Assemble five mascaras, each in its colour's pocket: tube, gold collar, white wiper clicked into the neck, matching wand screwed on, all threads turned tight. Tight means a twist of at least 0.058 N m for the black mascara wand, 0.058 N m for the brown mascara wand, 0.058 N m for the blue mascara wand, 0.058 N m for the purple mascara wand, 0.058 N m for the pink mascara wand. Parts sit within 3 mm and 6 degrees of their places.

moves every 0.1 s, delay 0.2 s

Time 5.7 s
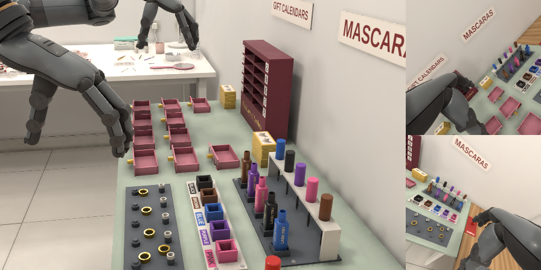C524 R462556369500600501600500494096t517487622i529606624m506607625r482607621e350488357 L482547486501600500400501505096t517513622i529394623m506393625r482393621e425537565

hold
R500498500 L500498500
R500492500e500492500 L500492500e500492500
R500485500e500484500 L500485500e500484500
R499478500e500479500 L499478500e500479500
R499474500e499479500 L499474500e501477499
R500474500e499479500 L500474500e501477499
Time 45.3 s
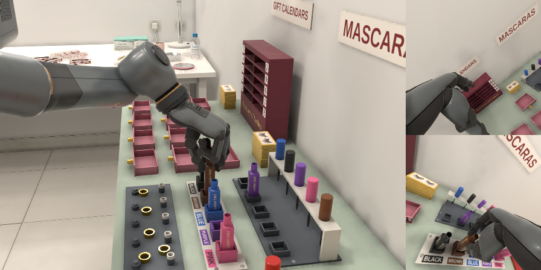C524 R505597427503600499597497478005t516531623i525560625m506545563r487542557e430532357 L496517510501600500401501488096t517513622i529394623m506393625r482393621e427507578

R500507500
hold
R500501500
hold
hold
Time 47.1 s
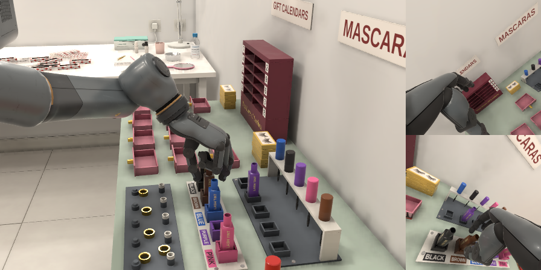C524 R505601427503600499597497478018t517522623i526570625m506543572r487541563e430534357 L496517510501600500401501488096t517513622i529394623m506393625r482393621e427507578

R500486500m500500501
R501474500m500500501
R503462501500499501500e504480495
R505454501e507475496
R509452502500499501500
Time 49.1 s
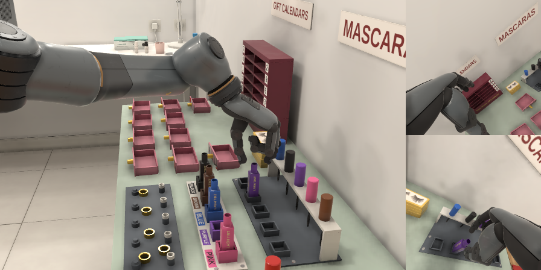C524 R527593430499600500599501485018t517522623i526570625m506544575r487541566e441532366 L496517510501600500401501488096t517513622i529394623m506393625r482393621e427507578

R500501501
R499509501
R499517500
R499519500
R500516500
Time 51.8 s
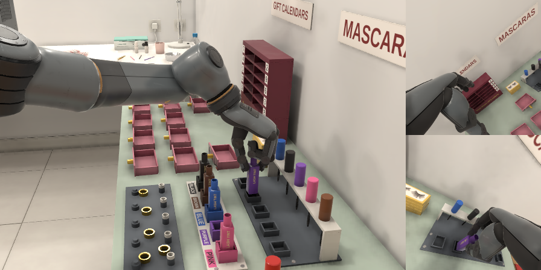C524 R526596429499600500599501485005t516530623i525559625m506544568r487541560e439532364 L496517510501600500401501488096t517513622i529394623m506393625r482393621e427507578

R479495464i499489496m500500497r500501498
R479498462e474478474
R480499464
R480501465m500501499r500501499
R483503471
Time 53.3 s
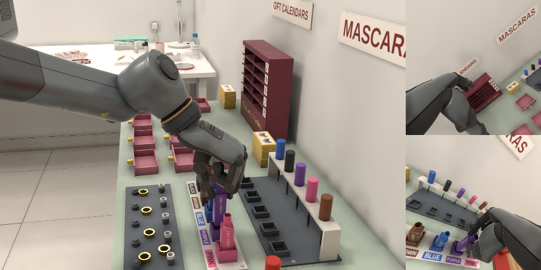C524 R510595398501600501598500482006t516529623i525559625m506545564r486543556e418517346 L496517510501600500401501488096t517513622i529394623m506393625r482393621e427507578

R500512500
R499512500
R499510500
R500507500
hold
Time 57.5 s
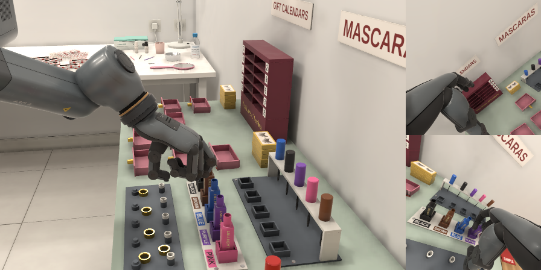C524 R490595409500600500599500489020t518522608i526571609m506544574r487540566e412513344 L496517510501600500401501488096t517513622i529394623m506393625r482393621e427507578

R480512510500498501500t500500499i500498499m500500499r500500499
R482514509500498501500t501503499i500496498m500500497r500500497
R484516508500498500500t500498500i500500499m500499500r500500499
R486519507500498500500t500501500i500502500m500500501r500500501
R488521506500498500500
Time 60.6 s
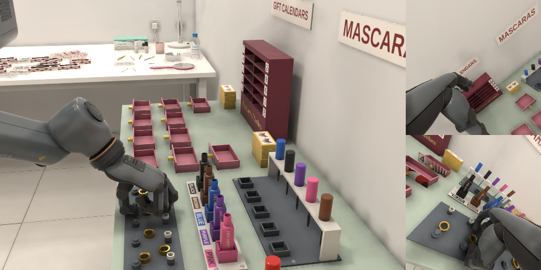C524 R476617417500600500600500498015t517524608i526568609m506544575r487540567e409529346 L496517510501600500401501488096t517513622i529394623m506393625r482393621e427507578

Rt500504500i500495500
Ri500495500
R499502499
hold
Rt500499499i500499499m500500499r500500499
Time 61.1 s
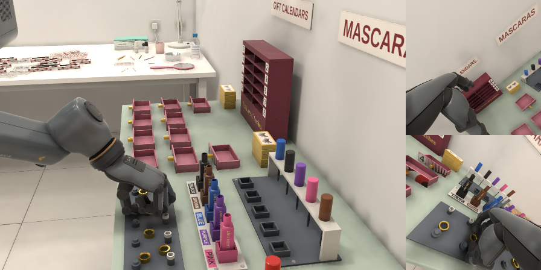C524 R475617416500600500600500498007t518529607i525561609m506544575r487540567e409529346 L496517510501600500401501488096t517513622i529394623m506393625r482393621e427507578

Rm500500497r500500497
R499499499t500501499i500498499
R499496499m500500497r500500497
R500492500t500502500i500499500m500500497r500500497
R501489500500499500500i500498500r500501498
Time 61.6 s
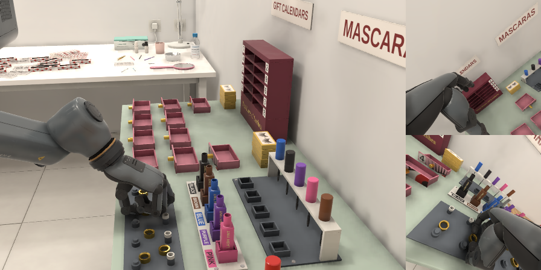C524 R475617416500600500600500497006t517529607i525560608m506544572r487540564e409529346 L496517510501600500401501488096t517513622i529394623m506393625r482393621e427507578

R507482502500496500500
R514475503500492500500m500500499
R522469506500491500500t501502500i500497499
R528466509500491500500
R533466513500491500500
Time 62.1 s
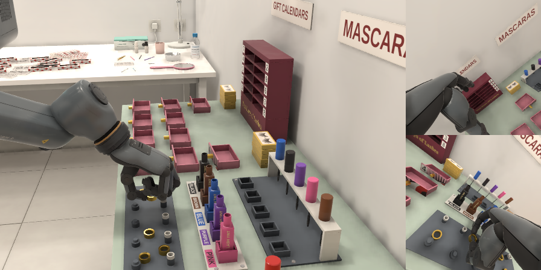C524 R481606417500600500600500507006t517529607i525560609m506544569r487541562e412521345 L496517510501600500401501488096t517513622i529394623m506393625r482393621e427507578

R537471515500491500500e522492507
R538481515500491500500e524499510
R537490514500491500500e525504513
R530500511500490500500
R521508507500491500500
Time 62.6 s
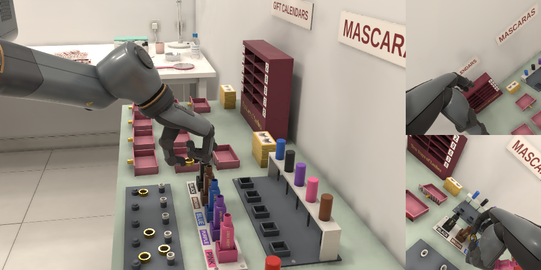C524 R500593425499600499597501524006t517529608i525559609m506544569r487541562e423518349 L496517510501600500401501488096t517513622i529394623m506393625r482393621e427507578

R510507503
R503502501501499499500
hold
R499500499
hold
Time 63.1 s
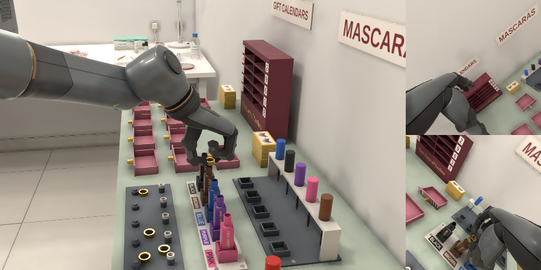C524 R506596427499600500595501532006t517529608i525559609m506544569r487541562e427521351 L496517510501600500401501488096t517513622i529394623m506393625r482393621e427507578

hold
R499501500
R499504499
R499506500
R500509500
R500511500
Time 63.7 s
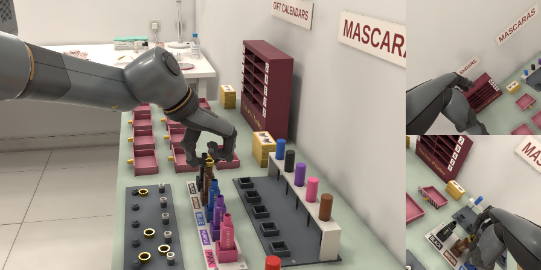C524 R506597426500600500595500532006t517529608i525559609m506544569r487541562e427521351 L496517510501600500401501488096t517513622i529394623m506393625r482393621e427507578

R500509500
R499506500
hold
R500501500
hold
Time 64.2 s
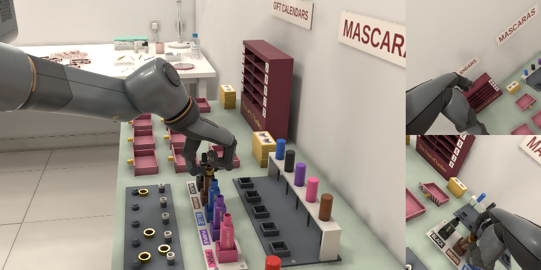C524 R506601426500600500595500532006t517529608i525559609m506544569r487541562e427524352 L496517510501600500401501488096t517513622i529394623m506393625r482393621e427507578

hold
Rt500502499i500499499
Rt500501500i500499500
Rt500499500i500501500
R500499500t500498500i500501500
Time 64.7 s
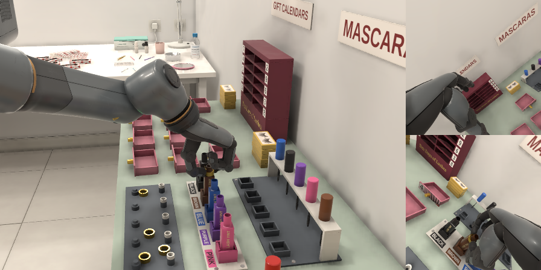C524 R506601427500600500595500532006t517529608i525560609m506544569r487541562e427524352 L496517510501600500401501488096t517513622i529394623m506393625r482393621e427507578

Rt500498500i500502500
Rt500497500i500503500
Rt501495500i501507500m500500501r500500501
Rt500497500m500500503r500499503
Rt500499500m500500504r500499504
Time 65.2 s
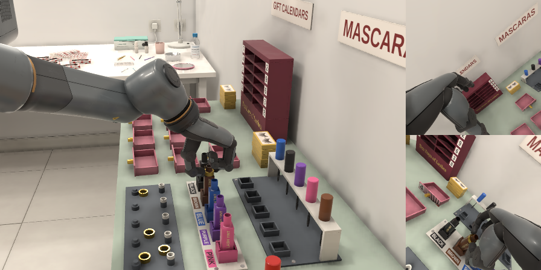C524 R506601427500600500595500532011t517526608i525563609m506544569r487541562e427524352 L496517510501600500401501488096t517513622i529394623m506393625r482393621e427507578

Ri500502500m500500504
Rr500500502
Rm500500502
R499497500500498500500
R498486500499493500500
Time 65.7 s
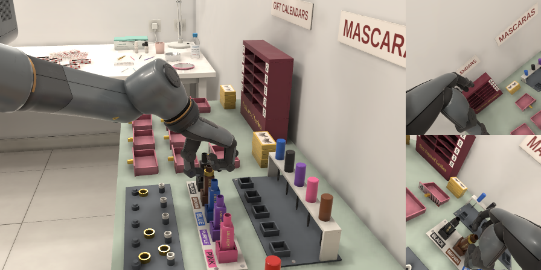C524 R506601427500600500595500532016t517524608i526568609m506544574r487540566e427524352 L496517510501600500401501488096t517513622i529394623m506393625r482393621e427507578

R495474501498488499500
R483469505498485498500
R469474508498484498500
R460494509498484499500
R457515510498485499500
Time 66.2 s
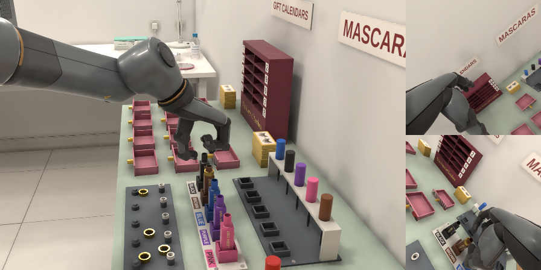C524 R499589428503600497586499552016t517524608i526568609m506544575r487540566e423513348 L496517510501600500401501488096t517513622i529394623m506393625r482393621e427507578

R459529510498485498500
R463535509499485498500
R467538508499484498500
R473536506499484498500
R481530504499485498500
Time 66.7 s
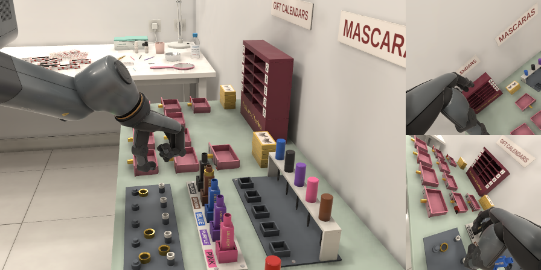C524 R478604433508600495567498574016t517524608i526568609m506544575r487540566e417518346 L496517510501600500401501488096t517513622i529394623m506393625r482393621e427507578

R489523503499486498500
R495514501500491499500
hold
hold
hold
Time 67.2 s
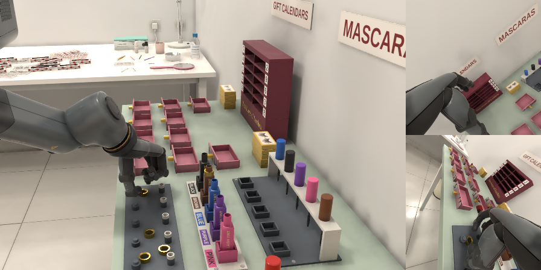C524 R473614435511599496551497586016t517524608i526568609m506544575r487540566e416523347 L496517510501600500401501488096t517513622i529394623m506393625r482393621e427507578

hold
R500504500
R500509500e503505503
R500510500
R500507500
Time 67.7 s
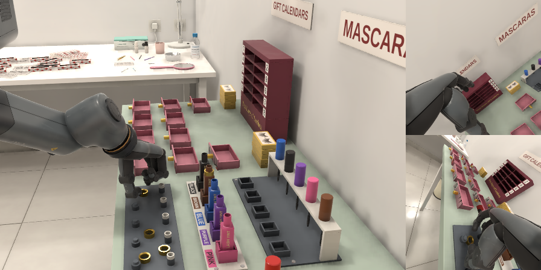C524 R473616435511599496552498586016t517524608i526568609m506544575r487540566e417524347 L496517510501600500401501488096t517513622i529394623m506393625r482393621e427507578

R499504500
hold
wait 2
Rt500505500i499496500
hold
Ri499496500
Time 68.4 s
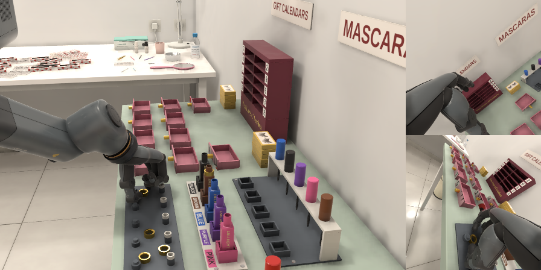C524 R473617435512599496551497586015t517524607i526568608m506544575r487540566e417525347 L496517510501600500401501488096t517513622i529394623m506393625r482393621e427507578

R500502499i499496501
Ri499496501
Rt500502501i499496501
Rt500502500i499496500
Rt500499500i500499500
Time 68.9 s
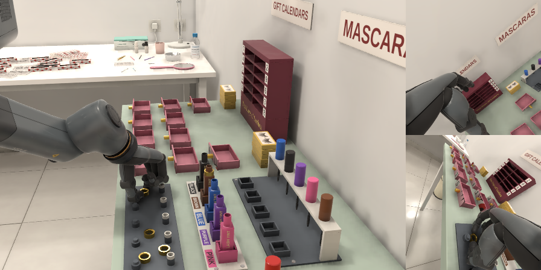C524 R473617435512599496551497586007t517529607i525561609m506544575r487540566e417525347 L496517510501600500401501488096t517513622i529394623m506393625r482393621e427507578

Rt501500499i500499499m500500497r500500498
Rt501502499i500498499r500500497
R500501499m500500497
R500498499t500502500m500500497r500500497
R500494499499500500500
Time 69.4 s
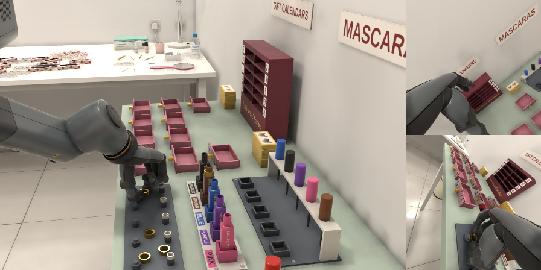C524 R473617435511599496551497586006t517530607i525560608m506544572r487540564e417525347 L496517510501600500401501488096t517513622i529394623m506393625r482393621e427507578

R500490500
R504487501500504500500
R513483503500512500500
R521478504500517500500
R529472506500518500500
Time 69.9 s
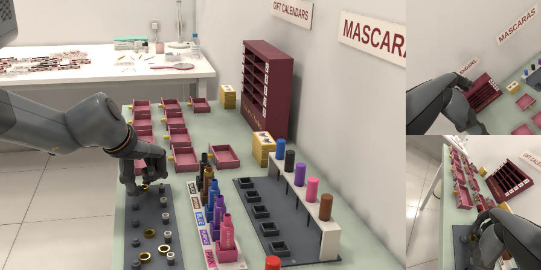C524 R474613435511599495555498583006t517530607i525560609m506544570r487540562e417523347 L496517510501600500401501488096t517513622i529394623m506393625r482393621e427507578

R533470507500518500500
R535470508500519500500
R536474508499519500500
R536479508499518500500
R532489507500518499500e521511517
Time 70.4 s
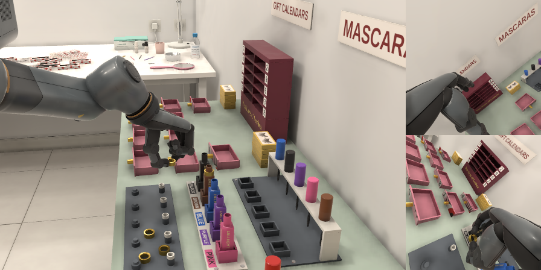C524 R491598438508599492581498559006t517530607i525560609m506544570r487540562e425525352 L496517510501600500401501488096t517513622i529394623m506393625r482393621e427507578

R525501504500518499500
R515505503500514499500
R506503501500507499500
hold
hold
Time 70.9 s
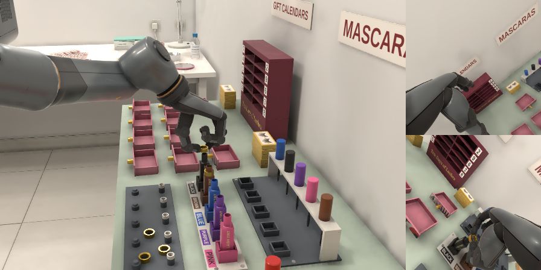C524 R504595441506599490594498533006t517530607i525560609m506544570r487540562e433531359 L496517510501600500401501488096t517513622i529394623m506393625r482393621e427507578

hold
R500501500
R500502500
R499504500
R499506500
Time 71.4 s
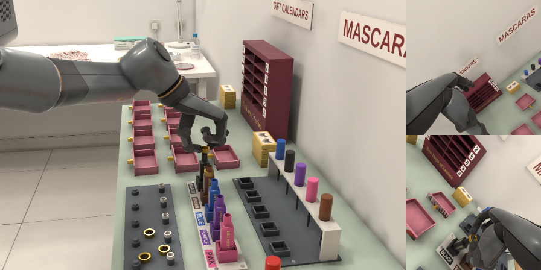C524 R504596440506599489595498533006t517530607i525560609m506544570r487540562e433532359 L496517510501600500401501488096t517513622i529394623m506393625r482393621e427507578

R500509500
R500510500
R500509500
R500507500
hold
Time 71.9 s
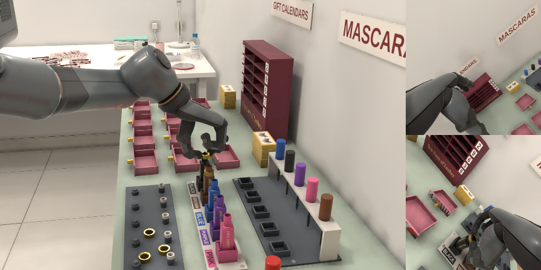C524 R504600440506599489594498533006t517530607i525560609m506544570r487540562e432534359 L496517510501600500401501488096t517513622i529394623m506393625r482393621e427507578

hold
hold
Rt500501500i500499500
Rt500500499i500499500
Rt500499500i500501500
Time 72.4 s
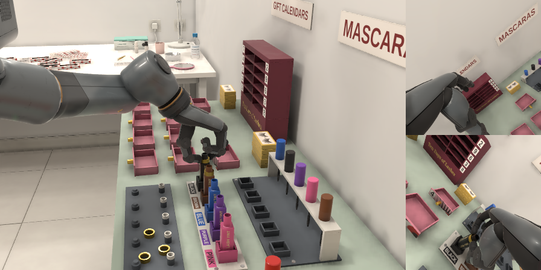C524 R504601440506599489594498533006t517530607i525560609m506544570r487540562e432534360 L496517510501600500401501488096t517513622i529394623m506393625r482393621e427507578

Rt500498500i500502500
Rt500497500i500503499
Rt500497500i500503500
Rt500496500i500506500m500500502r500500502
Rm500500503r500500503
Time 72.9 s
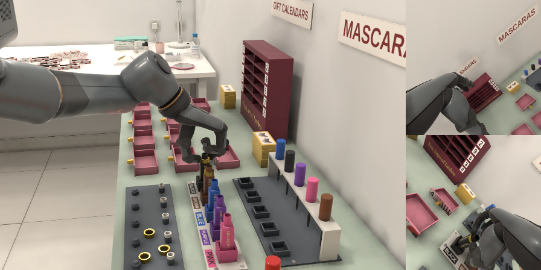C524 R504601440506599489594498533010t517527607i525563608m506544570r487540562e432534359 L496517510501600500401501488096t517513622i529394623m506393625r482393621e427507578

Rm500500504r500500504
hold
R500499500i500501500m500500502r500500502
hold
R499492499499501500500
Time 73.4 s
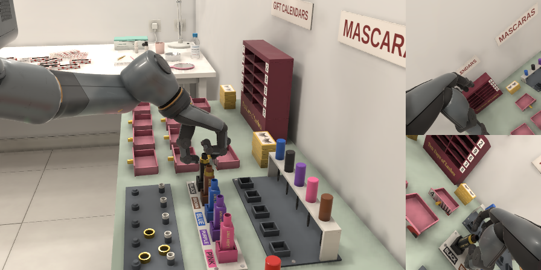C524 R504601440506599489594498533016t517524607i526568609m506544574r487540566e432534359 L496517510501600500401501488096t517513622i529394623m506393625r482393621e427507578

R498480498499503500500t501501501
R495470493499504499500
R491465484498504499500
R485470474498504499500
R480482466498504499500e477470477
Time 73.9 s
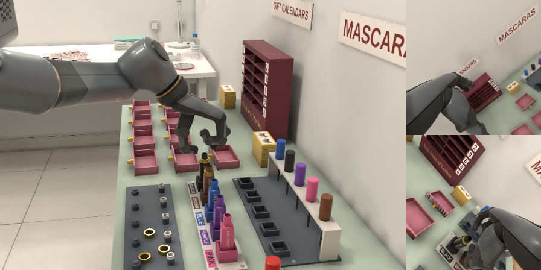C524 R502591438506599488596497528016t517524608i526569609m506544574r487540567e431528356 L496517510501600500401501488096t517513622i529394623m506393625r482393621e427507578

R477495461498504500500e472468477
R476507460498505500500
R477516461498505500500
R479522463498504500500
R481527467498504499500
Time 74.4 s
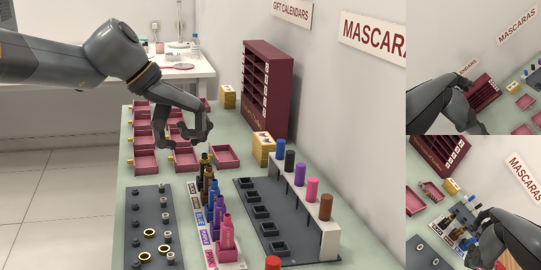C524 R491587418507598484598497520015t517524608i526569609m506544574r487540567e416514345 L496517510501600500401501488096t517513622i529394623m506393625r482393621e427507578

R482532470497504499500
R484536474497504500500
R488537479498505500500
R492534486498505499500
R496528493498504499500
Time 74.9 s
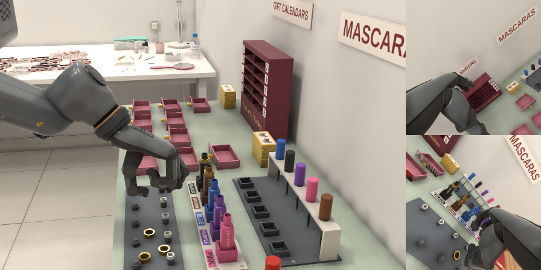C524 R481603402506598479599496513015t517524608i526569609m506544574r487540567e407514343 L496517510501600500401501488096t517513622i529394623m506393625r482393621e427507578

R498519497498503500500
hold
hold
hold
R500500500
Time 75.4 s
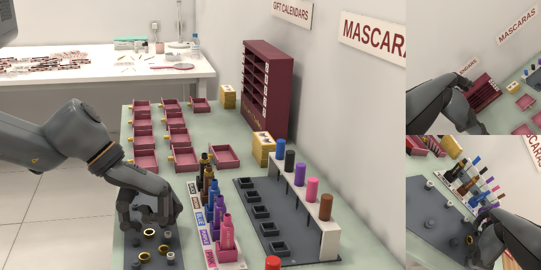C524 R479614399506597476600496507015t517524608i526569609m506544574r487540567e407521343 L496517510501600500401501488096t517513622i529394623m506393625r482393621e427507578

R500501500
R500505500
R500508500
R500509500501500499500e503504502
R500508500e502503501
R500504500500500500500
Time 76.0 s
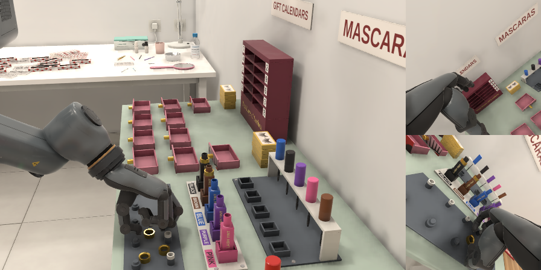C524 R479616399506597476600496507015t517524608i526569609m506544574r487540567e408523344 L496517510501600500401501488096t517513622i529394623m506393625r482393621e427507578

hold
Ri500500501
Rt500499501
Rt500502501i500498501
Rt500504500i499496500
hold
Rt500503500i499496500
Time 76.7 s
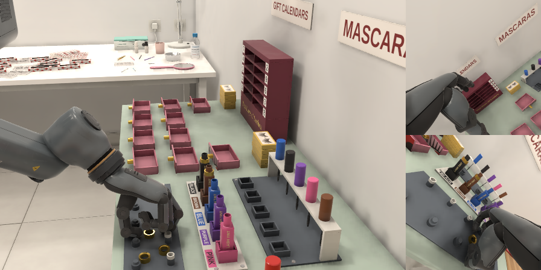C524 R479617399506597476600495507014t517525607i526567609m506544574r487540567e408523344 L496517510501600500401501488096t517513622i529394623m506393625r482393621e427507578

Ri500496501
Rt501502501i500496501
Rt501502501i500496501
Rt501503501i500496501
Rt501499500i500499500
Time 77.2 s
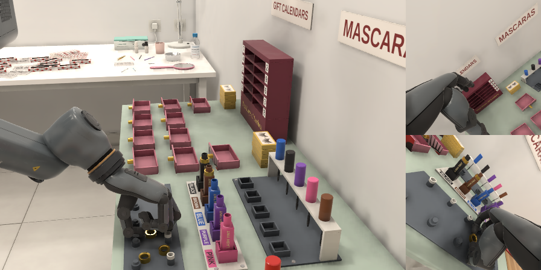C524 R479617399506597476600495507007t517529607i525561608m506544574r487540567e408523344 L496517510501600500401501488096t517513622i529394623m506393625r482393621e427507578

Rt501500499m500500498r500500498
Rt501502499i500498499m500500497r500500497
R499500500
R499496500m500500497r500500497
R500493500
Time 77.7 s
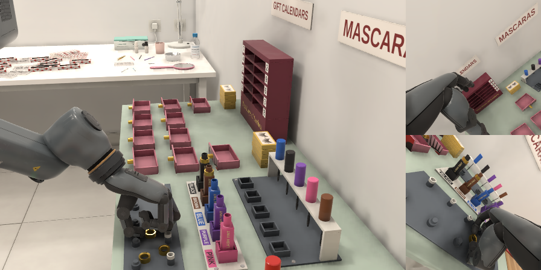C524 R479617399506597476600495507006t517530607i525560608m506544572r487540564e408523344 L496517510501600500401501488096t517513622i529394623m506393625r482393621e427507578

R501489500
R504481502500497500500
R509474505500494500500
R519469509500493500500
R528468513500493500500
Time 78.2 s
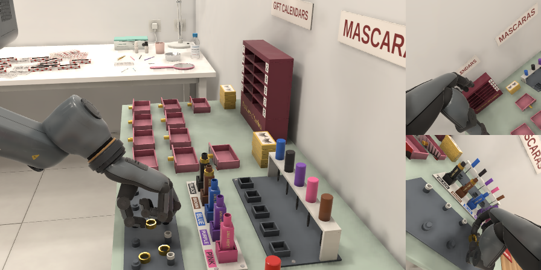C524 R481609400507597477599496511006t517530607i525560609m506544570r487540562e408517343 L496517510501600500401501488096t517513622i529394623m506393625r482393621e427507578

R534470517500493500500
R537475518500493500500
R538481519500493500500
R536488518500493500500e524508511
R528498513500493500500
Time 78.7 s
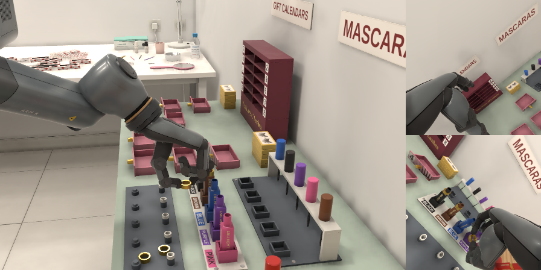C524 R499595408510597478597496525006t517530607i525560609m506544570r487540562e417517346 L496517510501600500401501488096t517513622i529394623m506393625r482393621e427507578

R518506508500494499500
R508506504500496499500
hold
hold
hold
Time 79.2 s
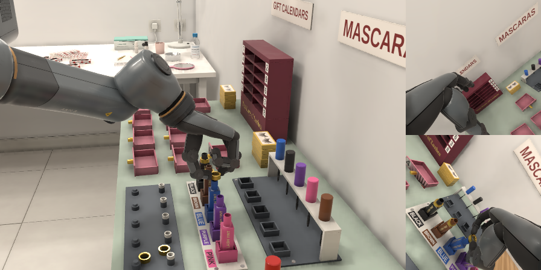C524 R508595412512597478594496533006t517530607i525560609m506544570r487540562e423520349 L496517510501600500401501488096t517513622i529394623m506393625r482393621e427507578

R500501500
R500502500
R499504500
R499506500
R500509500
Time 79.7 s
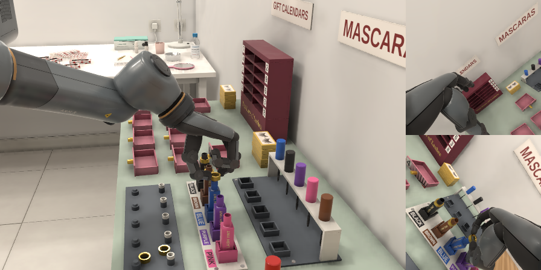C524 R508596412512597479594496533006t517530607i525560609m506544570r487540562e423520349 L496517510501600500401501488096t517513622i529394623m506393625r482393621e427507578

R500510500
R500509500
R500506500
R500503500t499502499m500500499r500501499
hold
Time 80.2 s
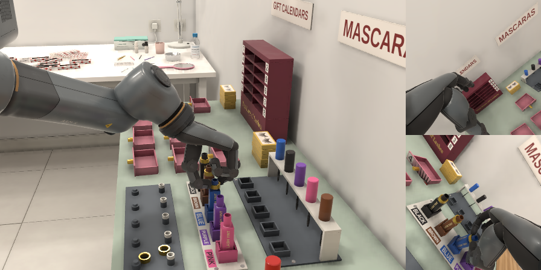C524 R508601413512597478594496533006t517530607i525560609m506544570r487540562e423523350 L496517510501600500401501488096t517513622i529394623m506393625r482393621e427507578

hold
Rt500502500
Rt501500500i500499500
Rt501499500i500501500
Rt500498500i500502500
